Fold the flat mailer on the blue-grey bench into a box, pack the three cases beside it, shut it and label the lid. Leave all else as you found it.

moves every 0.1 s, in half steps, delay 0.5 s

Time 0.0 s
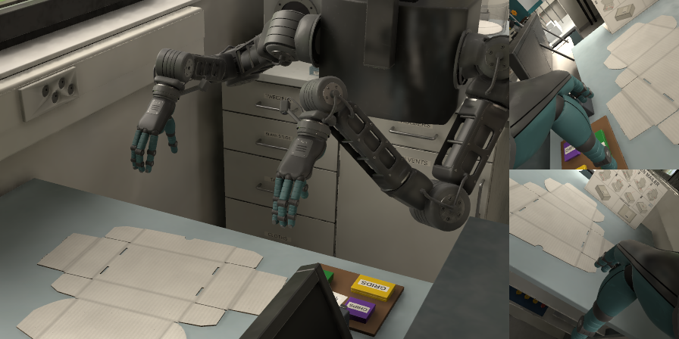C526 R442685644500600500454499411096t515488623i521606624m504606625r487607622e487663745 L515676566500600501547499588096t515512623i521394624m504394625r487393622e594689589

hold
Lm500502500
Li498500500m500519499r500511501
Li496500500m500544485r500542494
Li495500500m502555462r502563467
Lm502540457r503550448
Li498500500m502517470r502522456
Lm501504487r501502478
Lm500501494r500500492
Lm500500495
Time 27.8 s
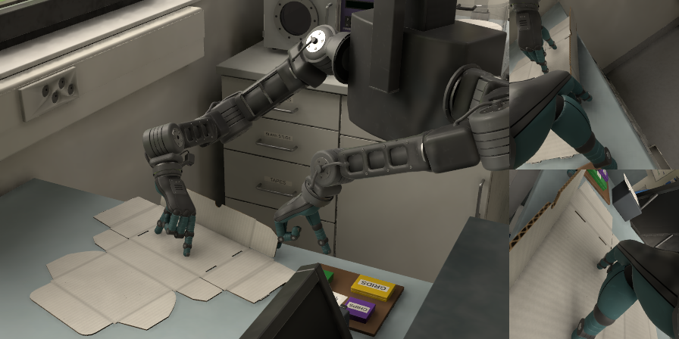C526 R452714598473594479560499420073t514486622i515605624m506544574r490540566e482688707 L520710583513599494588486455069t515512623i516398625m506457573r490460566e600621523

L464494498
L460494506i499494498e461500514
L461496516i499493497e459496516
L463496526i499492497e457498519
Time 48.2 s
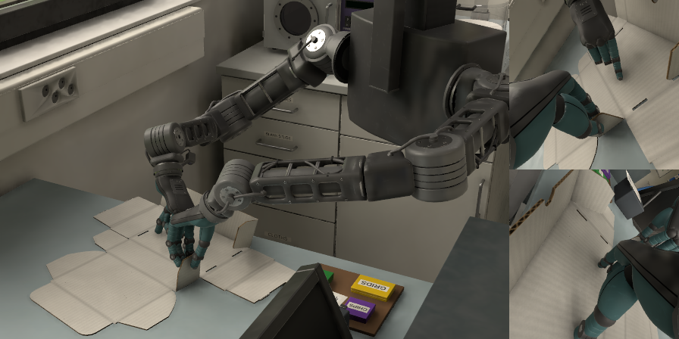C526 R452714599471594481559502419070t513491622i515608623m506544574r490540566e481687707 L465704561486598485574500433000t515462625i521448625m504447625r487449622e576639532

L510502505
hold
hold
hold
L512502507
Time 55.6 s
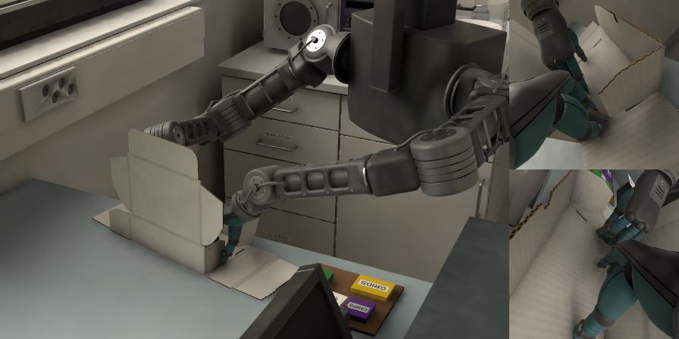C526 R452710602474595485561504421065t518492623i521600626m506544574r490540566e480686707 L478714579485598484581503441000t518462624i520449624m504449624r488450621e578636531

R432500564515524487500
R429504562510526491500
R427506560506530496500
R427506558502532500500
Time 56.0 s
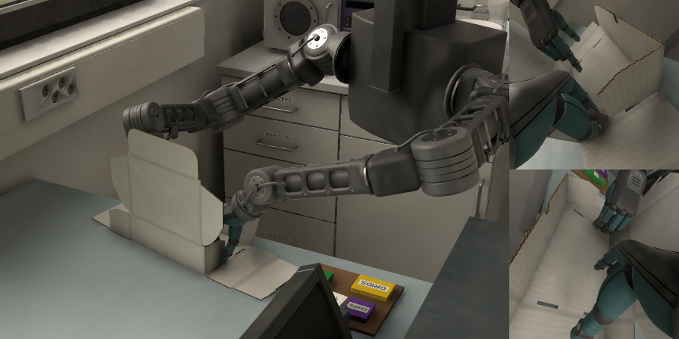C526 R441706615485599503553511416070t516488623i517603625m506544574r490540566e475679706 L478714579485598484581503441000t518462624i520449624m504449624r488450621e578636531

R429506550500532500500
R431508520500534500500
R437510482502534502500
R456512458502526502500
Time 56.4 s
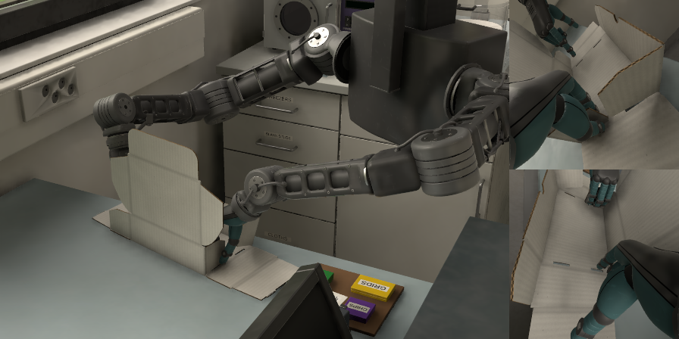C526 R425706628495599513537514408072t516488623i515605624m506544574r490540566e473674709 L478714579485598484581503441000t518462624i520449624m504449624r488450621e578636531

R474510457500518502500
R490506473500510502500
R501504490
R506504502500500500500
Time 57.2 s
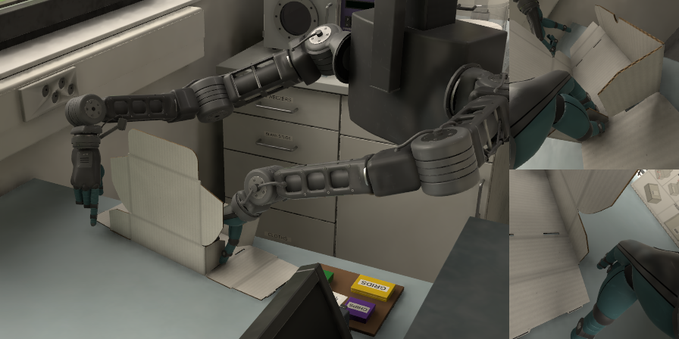C526 R405707626499599514504514401072t516488623i515605624m506544574r490540566e470670699 L478714579485598484581503441000t518462624i520449624m504449624r488450621e578636531

R541502478
R543502481
R540502498
R535504516
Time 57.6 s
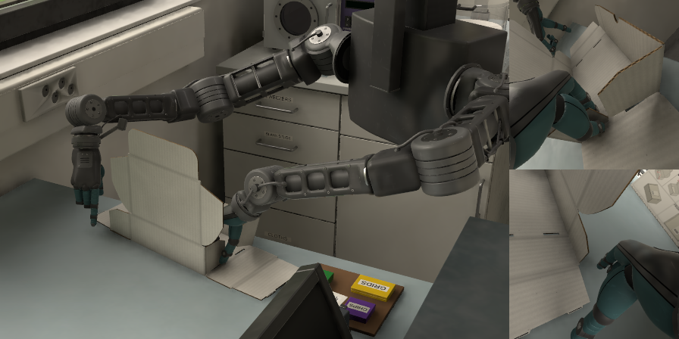C526 R406707626499599514504514401072t516488623i515605624m506544574r490540566e470670699 L478714579485598484581503441000t518462624i520450624m504449624r488450621e578636531

R530504528500496498500
R526502531500494498500
R526500531500492500500
R530502528500490500500
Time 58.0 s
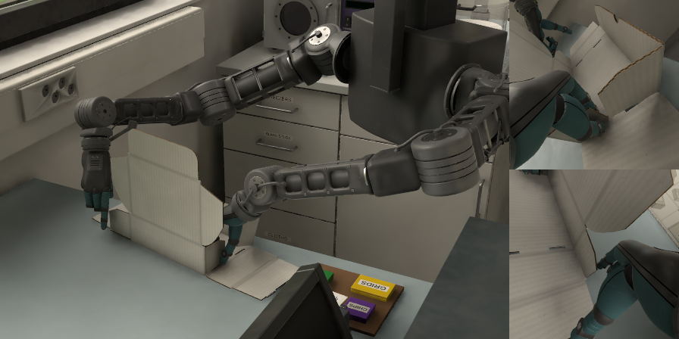C526 R414707622499599514504514401072t516488623i515605624m506544574r490540566e472673701 L478714579485598484581503441000t518462624i520449624m504449624r488449621e578636531

R537502522500490498500
R543502518500488498500
R549502509500488500500e505502526
R550500499500488500500e503500520
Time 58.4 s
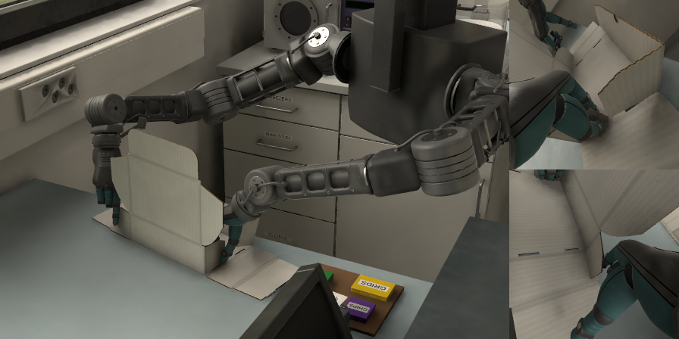C526 R419706628499599514508514401072t516488623i515606624m506544574r490540566e474675709 L478714579485598484581503441000t518462624i520449624m504449624r488450621e578636531

R551502489500494498500
R551502479500502498500
R548504471500504498500
R542504466500504500500
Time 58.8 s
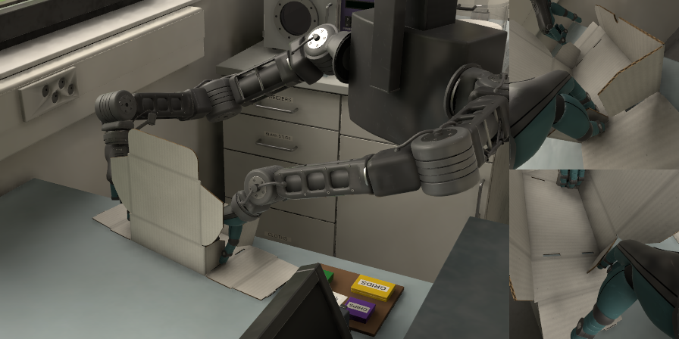C526 R428706631497599513517514402072t516488623i515606624m506544574r490540566e475676715 L478714579485598484581503441000t518462624i520449624m504449624r488450621e578636531

R532504462500506500500i502502499
R522502461500506500500
R514504463500504498500
R508504469500504500500i500505498
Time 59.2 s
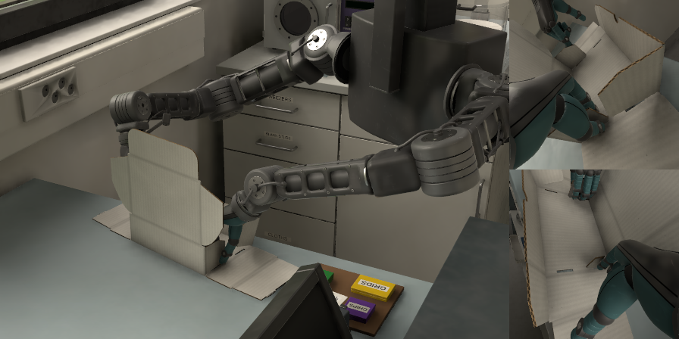C526 R436706626498599513517514402071t516488623i514604624m506544574r490540566e476677716 L478714579485598484581503441000t518462624i520449624m504449624r488450621e579636531

R505504476i500507497
R503504488i500508497
R503502518500498498500i500508497
R503500548500496498500
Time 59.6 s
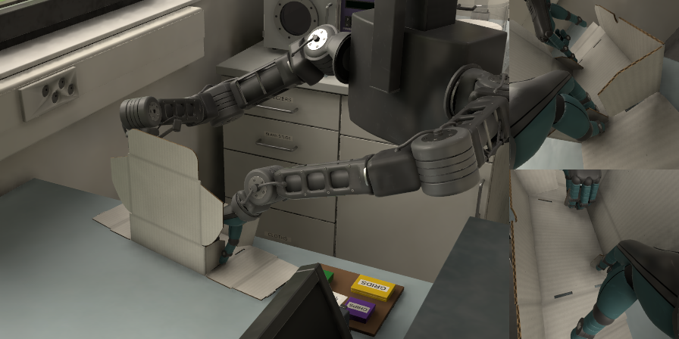C526 R440706618499599514513514402070t516488623i516601625m506544574r490540566e476679711 L478714579485598484581503441000t518462624i520449624m504449624r488450621e578636531

R494500564500494500500i499506497
R484502567500490500500
R468502570500484500500i499501499
R454502575500478498500i500499500
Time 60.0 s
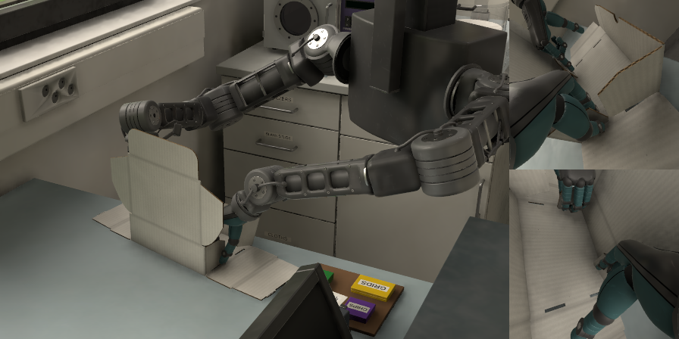C526 R440706616499599514512514402072t516488623i516605624m506544574r490540566e476679709 L478714579485598484581503441000t518462624i520449624m504449624r488449621e578636531

R446504577500476498500
R448504577502474500500
R465504582502472500500
R483504587500472500500
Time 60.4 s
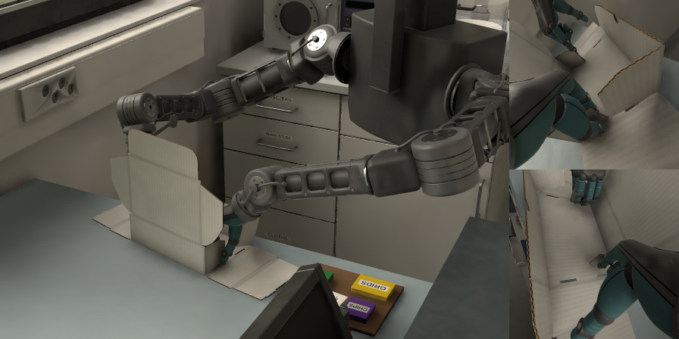C526 R435706629497599513520514403072t516488623i515606624m506544574r490540566e477677718 L478714579485598484581503441000t518462624i520449624m504449624r488449621e579636531

R515504587500472500500
R543504582500474500500
R550504565502480500500
R541504548502486498500
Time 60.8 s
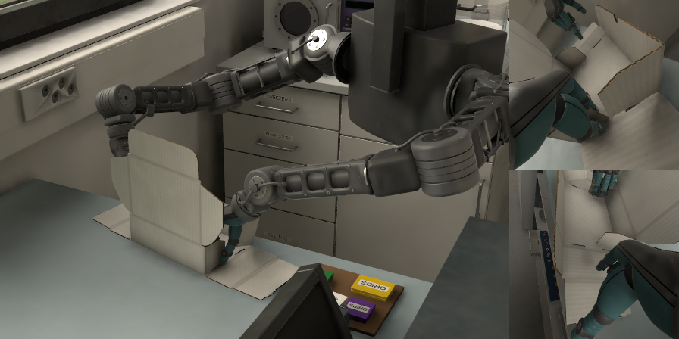C526 R424706646495599513538514409070t516488623i515602625m506544574r490540566e476673723 L478714579485598484581503441000t518462624i520449624m504449624r488449621e579636531

R525502525500492498500
hold
hold
hold
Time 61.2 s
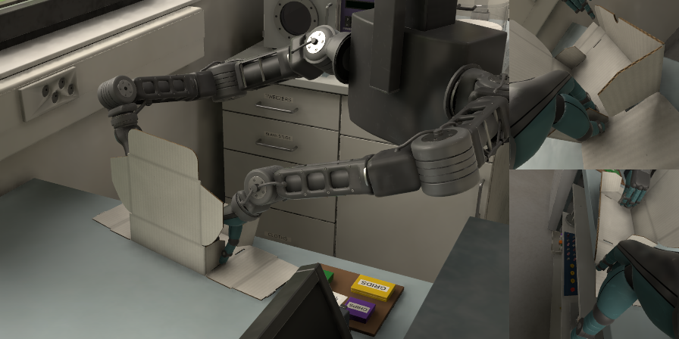C526 R430707662492599511554514417070t516488623i515602625m506544574r490540566e480669736 L478714579485598484581503441000t518462624i520449624m504449624r488449621e579636531

hold
hold
R506504504
R508506506
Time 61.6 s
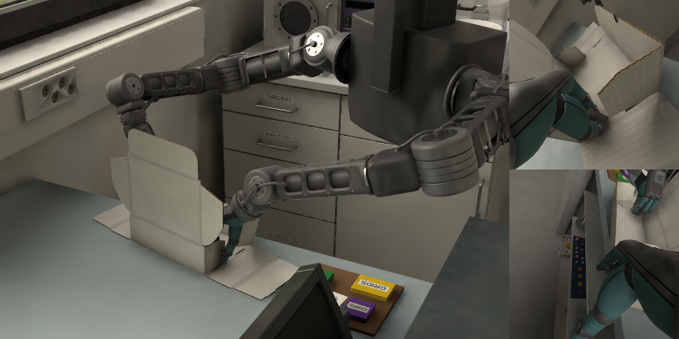C526 R432707665492599511557514419070t516488623i515602625m506544574r490540566e482667740 L478714579485598484581503441000t518462624i520449624m504449624r488449621e579636531

R508504506
hold
hold
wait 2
R517506489
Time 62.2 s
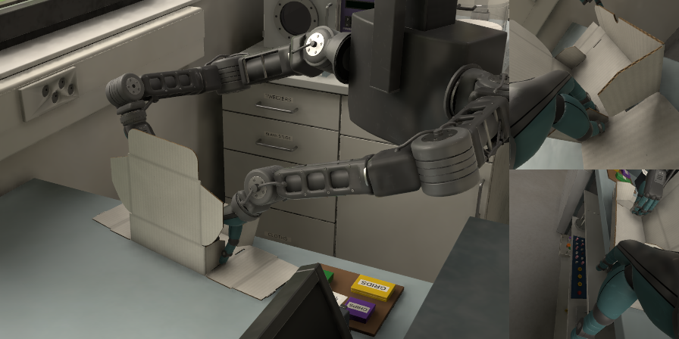C526 R433707666492599511557514419070t516488623i515602625m506544574r490540566e482667740 L478714579485598484581503441000t518462624i520449624m504449624r488449621e579636531

R529510476
R534512470502500500500
R530512470
R514514471
R496512470
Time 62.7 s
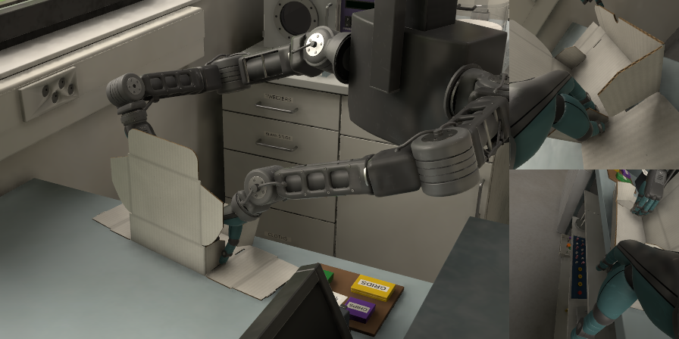C526 R433707665492599511557514419070t516488623i515602625m506544574r490540566e482667740 L478714579485598484581503441000t518462624i520449624m504449624r488450621e579636531

R487502475
R487498477
R486492473i499505498m500501501
R488490467i499506498
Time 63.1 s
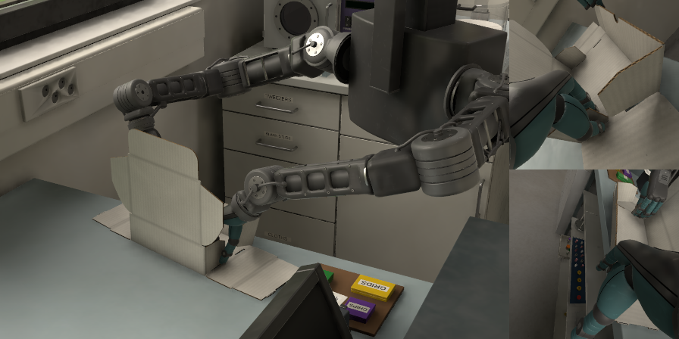C526 R438709658492599512557514419070t516488623i515602625m506544574r490540566e482670737 L478714579485598484581503441000t518462624i520449624m504449624r488449621e578636531

R494488462i499507497m500501501
R500488460m500500501
R510488457i500505498
R519490455m500499500
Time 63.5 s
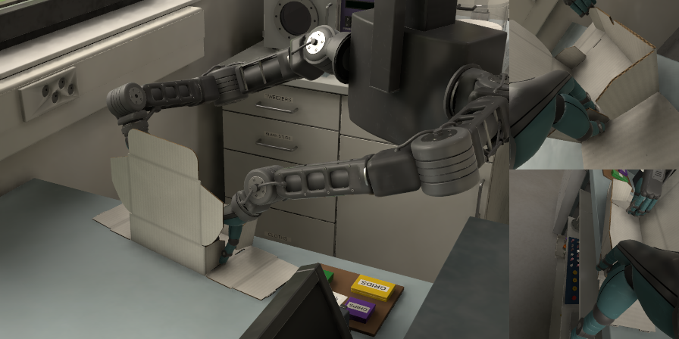C526 R434708652492599512557514419070t516488623i516602625m506543574r490540566e479673730 L478714579485598484581503441000t518462624i520449624m504449624r488449621e578636531

R530492458m500500499
R538494464i499505498
R545498473
R551504481
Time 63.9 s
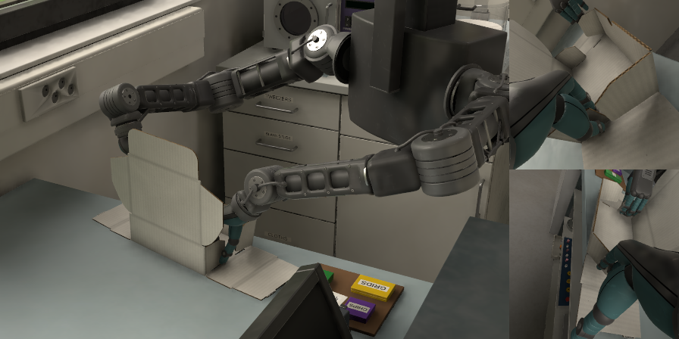C526 R433705643492599512557514419071t516488623i515604624m506544575r490540566e476674721 L478714579485598484581503441000t518462624i520449624m504449624r488450621e578636531

R552508491
R550510497
R544512503i501501500e509500523
R539514508i501500500
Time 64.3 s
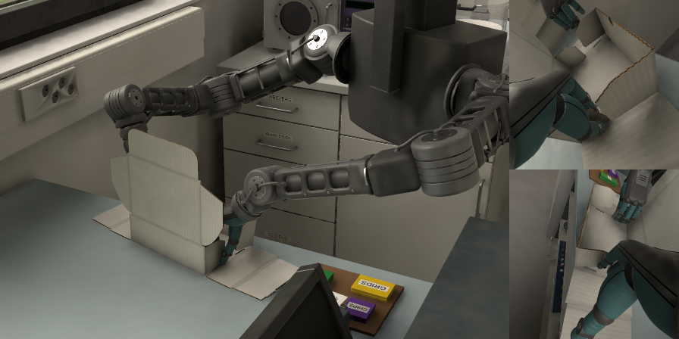C526 R439704635492599512557514419073t516488623i515607623m506544574r490540566e475675717 L478714579485598484581503441000t518462624i520449624m504449624r488449621e578636531

R529512510i501499500
R519510509i501499500
R490498501i501499501
R462488494
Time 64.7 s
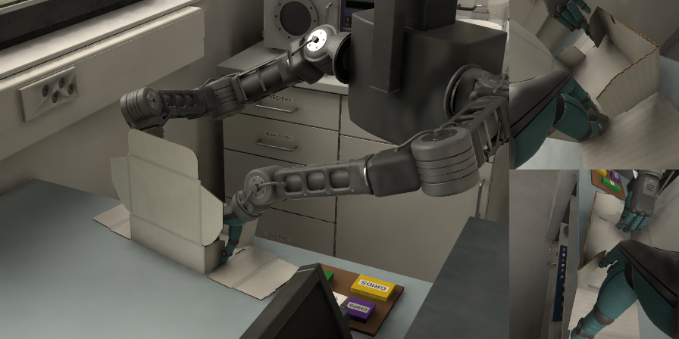C526 R449705633492599512557514419074t516488623i514609622m506544574r490540566e477677720 L478714579485598484581503441000t518462624i520449624m504449624r488449621e578636531

R444484495i501498501
R444482501
R466452502i500499500
R494418496
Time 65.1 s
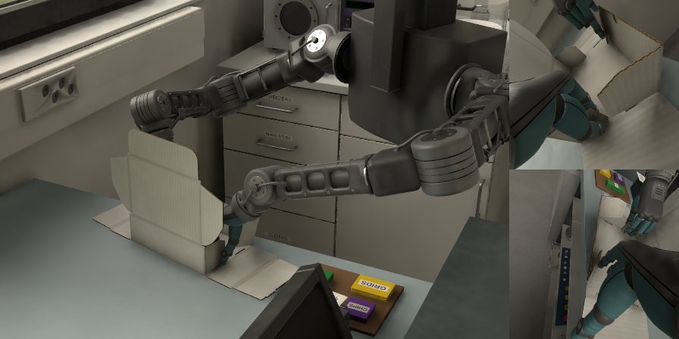C526 R451706634492599512557514419073t516488623i515608623m506544574r490540566e478677722 L478714579485598484581503441000t518462624i520449624m504449624r488449621e578636531

R524416499500508500500
R550440505500516500500
R577482516500526500500
R595516523500532500500
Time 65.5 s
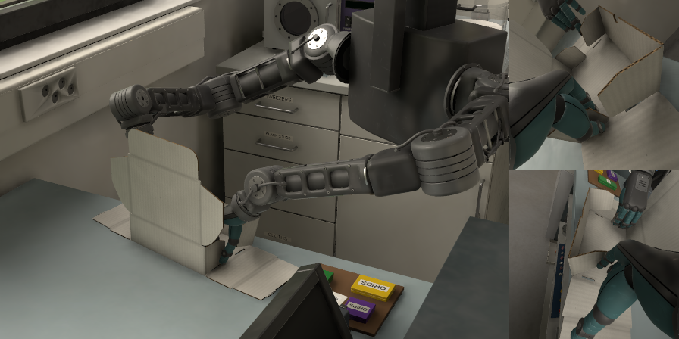C526 R440700633492599512557514419072t516488623i516605624m506544574r490540566e474674716 L478714579485598484581503441000t518462624i520449624m504449624r488449621e578636531

R604532526500534498500
R604536526500536498500
R595544521500532498500
R583554515500526500500
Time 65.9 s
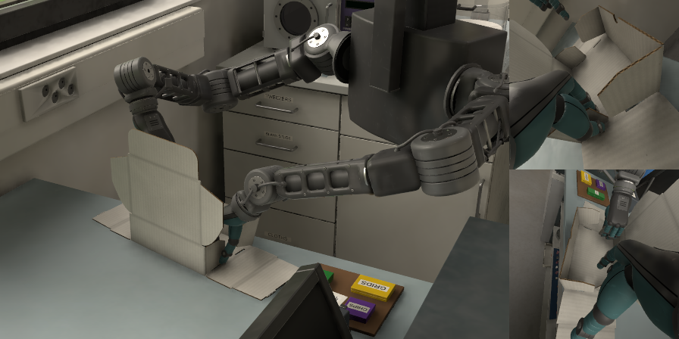C526 R448686634493599512548514413072t516488623i516606623m506544574r490540566e474671720 L478714579485598484581503441000t518462624i520449624m504449624r488450621e578636531

R556558505500516500500
R530554496
R512534495
hold
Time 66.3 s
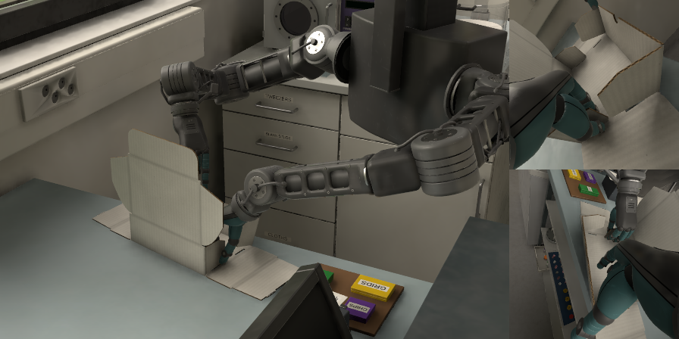C526 R469694638496599514525514404072t516488623i516606623m506544574r490540566e482671737 L478714579485598484581503441000t518462624i520449624m504449624r488449621e578636531

R504504502
hold
hold
hold
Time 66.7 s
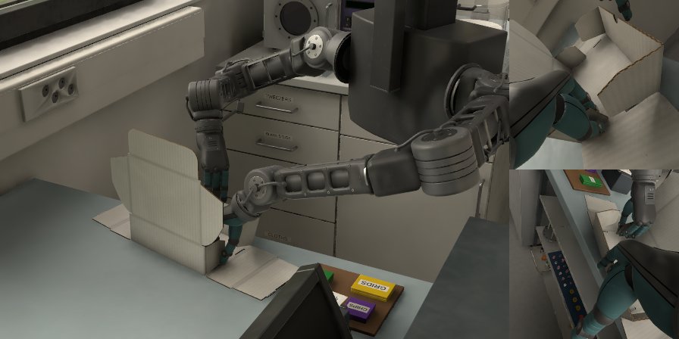C526 R476704638497599514518514403072t516488623i516606623m506544574r490540566e486673741 L478714579485598484581503441000t518462624i520449624m504449624r488449621e578636531

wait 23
R502500502
R495492490
R487486481
R487486481
R491492486
R495496490
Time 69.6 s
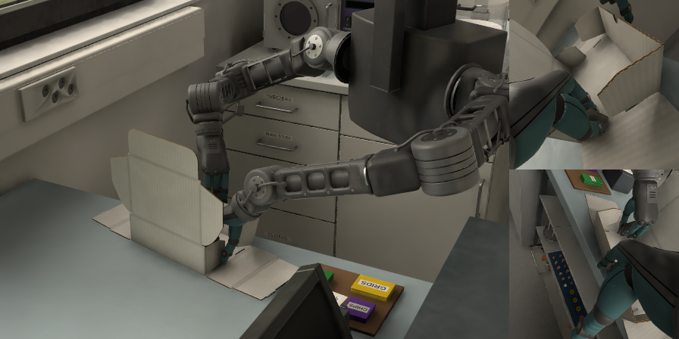C526 R476704638497599514518514403072t516488623i516606623m506544574r490540566e486673740 L478714579485598484581503441000t518462624i520449624m504449624r488449621e578636531

R495496490i499500500
R495496490
R495498490
hold
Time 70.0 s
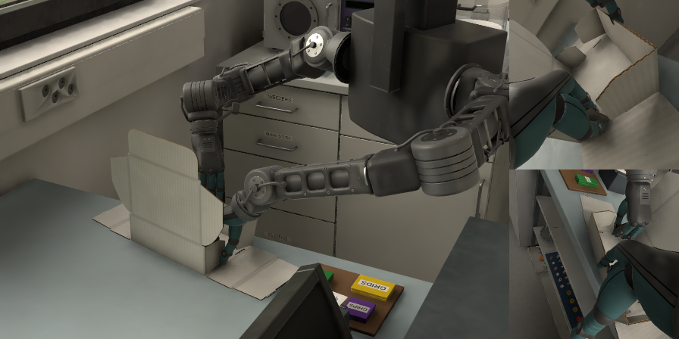C526 R473701634497599514518514403072t516488623i516605623m506544574r490540566e483675735 L478714579485598484581503441000t518462624i520449624m504449624r488449621e578636531

Ri499501499
R504502502i499500499
Ri499499500
Ri499498501
